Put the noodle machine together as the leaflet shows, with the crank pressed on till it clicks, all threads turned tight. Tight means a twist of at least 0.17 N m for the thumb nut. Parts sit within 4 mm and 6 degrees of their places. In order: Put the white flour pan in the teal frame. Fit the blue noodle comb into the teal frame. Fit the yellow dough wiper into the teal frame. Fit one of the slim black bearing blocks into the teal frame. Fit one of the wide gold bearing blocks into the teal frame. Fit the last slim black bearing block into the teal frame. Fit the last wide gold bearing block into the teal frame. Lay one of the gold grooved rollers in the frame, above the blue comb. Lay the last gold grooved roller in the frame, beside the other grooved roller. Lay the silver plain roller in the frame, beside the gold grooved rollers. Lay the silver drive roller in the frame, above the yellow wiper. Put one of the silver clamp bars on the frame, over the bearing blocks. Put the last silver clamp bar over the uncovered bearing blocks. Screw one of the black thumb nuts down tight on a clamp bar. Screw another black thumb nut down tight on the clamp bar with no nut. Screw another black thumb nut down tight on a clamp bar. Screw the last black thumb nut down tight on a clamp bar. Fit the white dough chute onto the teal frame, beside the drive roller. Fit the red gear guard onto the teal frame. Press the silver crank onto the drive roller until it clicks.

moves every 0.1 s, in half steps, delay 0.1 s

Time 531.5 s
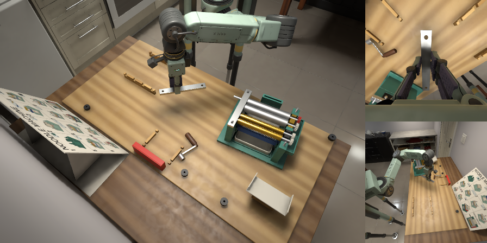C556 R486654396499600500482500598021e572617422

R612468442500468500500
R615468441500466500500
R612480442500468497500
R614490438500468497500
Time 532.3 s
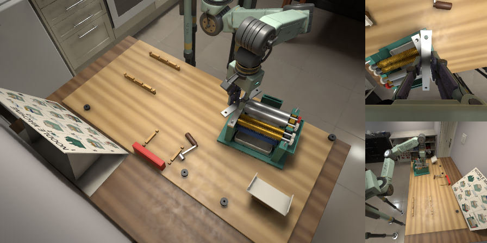C556 R539644368500600500435500576021e589617436

R612500439498468499500
R606500442498470499500
R592502451500474497500
R575502458500478497500
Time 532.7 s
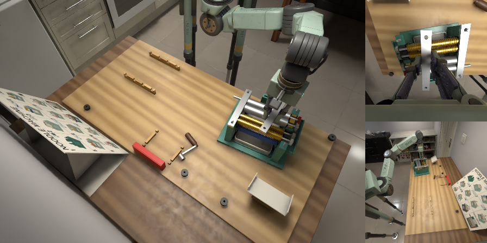C556 R561644357499600500420499560021e589618435

R547512471498486499500
R521520486498492499500
R507516495
hold
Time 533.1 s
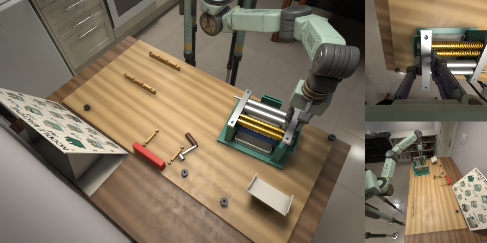C556 R575647350500600500412500548021e588619433

hold
hold
hold
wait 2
R500510500
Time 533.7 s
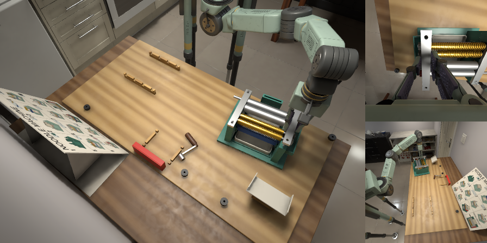C556 R575648349500600500412500548021e588619433

R500518500
R500514500
hold
hold
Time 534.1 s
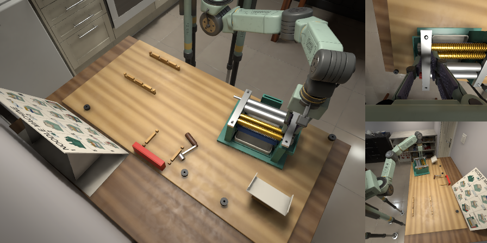C556 R575650349500600500412500548021e589620433

R500516500
R500528500
R500522500
hold
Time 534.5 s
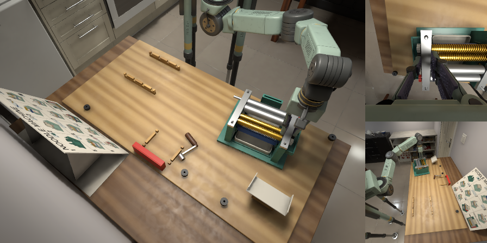C556 R575653349500600500412500548021e590622434

hold
hold
R500500500500500500510
R500500500500500500508
hold
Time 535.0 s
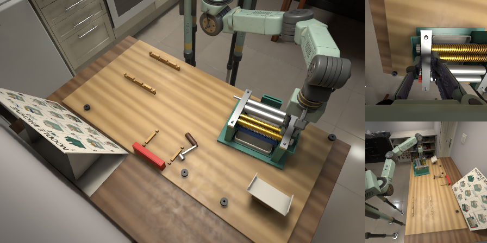C556 R575654349500600500412500548024e590622434

hold
hold
hold
R502476501
R509454502500496500509
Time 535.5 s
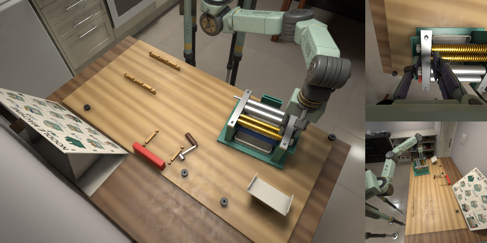C556 R575654350500600500412500548030e590622434

R541456507500472500500
R578476515500448500500
R604500520500432500500
R612520521500426500500
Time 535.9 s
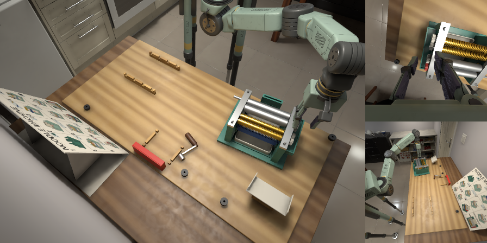C556 R587646352500600500403500523039e589618435

R607548520500428500500
R599572518500434500500
R589580518500440500500
R584578517501444498500
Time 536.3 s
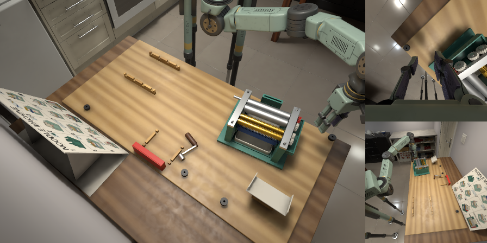C556 R610658356499600500404499471039e596622441

R571566514500452497500
R556556510498462499500
R538542507498474499500
R522530505500486500500
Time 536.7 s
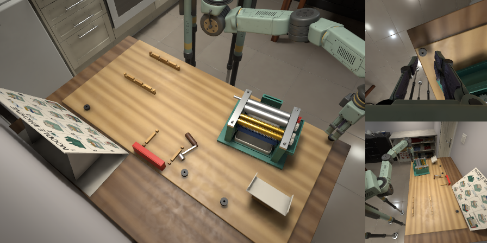C556 R624672359500600500419500441039e601629444

R507514501500494500500
R503504500
hold
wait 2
R499522502
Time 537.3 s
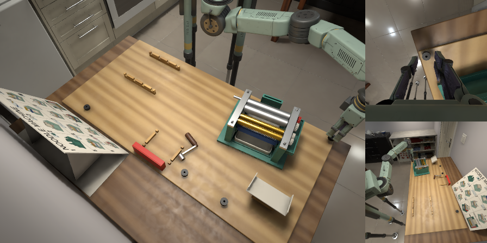C556 R626675359500600500422500438039e602631445

R499542502
R499542502
R498530499
R500514500
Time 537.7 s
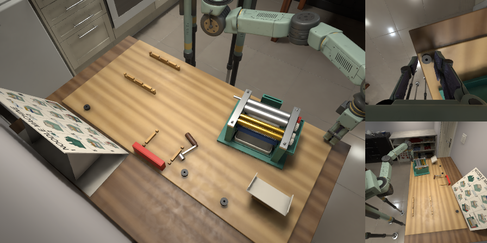C556 R625681359500600500422500438039e604634446

R500504500
hold
R500500500500500500461
hold
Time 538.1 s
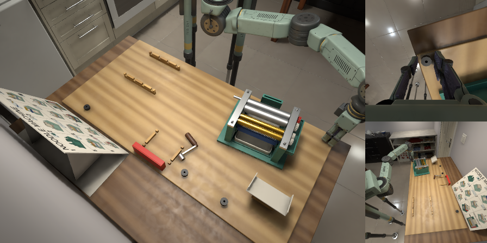C556 R625683359500600500422500438039e604635446

hold
hold
hold
hold
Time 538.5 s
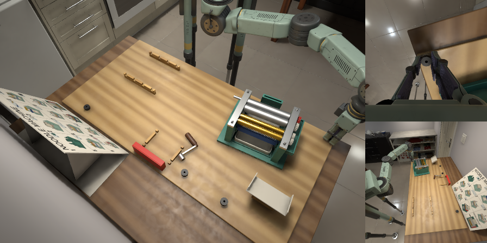C556 R625683359500600500422500438023e604635446

hold
hold
hold
hold
R493478502500494500500
